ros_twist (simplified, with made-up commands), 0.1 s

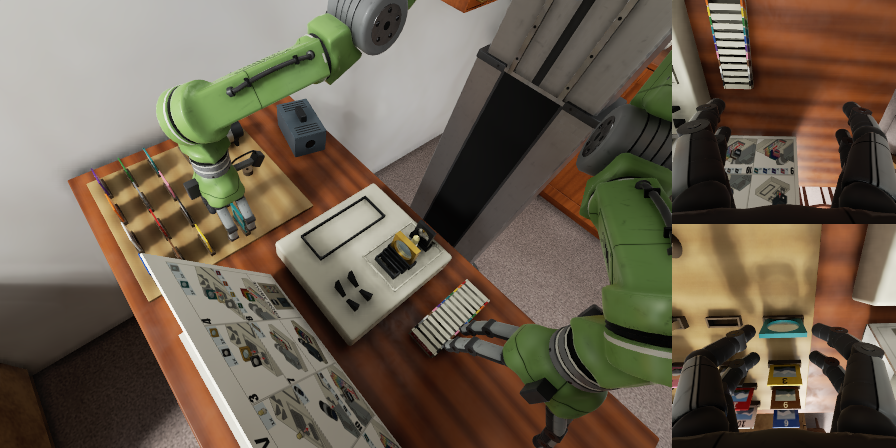R 525 -206 59, 0 0 -100, 0 100 0, 62, tips 18 -39 147, 18 39 146, -18 39 147, -18 -39 146. L 382 305 151, 0 0 -100, -1 100 0, 126, tips 18 74 147, 18 -74 147, -18 -74 147, -18 74 147. Base. Camera 628 192 623, -39 -38 -83, -78 63 8

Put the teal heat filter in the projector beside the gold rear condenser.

right_twist: {linear: {x: 0.000, y: 0.000, z: 0.000}, angular: {x: 0.00, y: 0.00, z: 0.00}}
right_gripper: {position: 0.052}
right_thumb: {thumb_x: 0.000, thumb_y: 0.000, thumb_z: 0.000}
right_index: {index_x: 0.000, index_y: 0.000, index_z: 0.000}
right_middle: {middle_x: 0.000, middle_y: 0.000, middle_z: 0.000}
right_ring: {ring_x: 0.000, ring_y: 0.000, ring_z: 0.000}
left_twist: {linear: {x: 0.000, y: 0.000, z: 0.000}, angular: {x: 0.00, y: 0.00, z: 0.00}}
left_gripper: {position: 0.126}
left_thumb: {thumb_x: 0.000, thumb_y: 0.000, thumb_z: 0.000}
left_index: {index_x: 0.000, index_y: 0.000, index_z: 0.000}
left_middle: {middle_x: 0.000, middle_y: 0.000, middle_z: 0.000}
left_ring: {ring_x: 0.000, ring_y: 0.000, ring_z: 0.000}
cmd_vel: {linear: {x: 0.000, y: 0.000}, angular: {z: 0.00}}
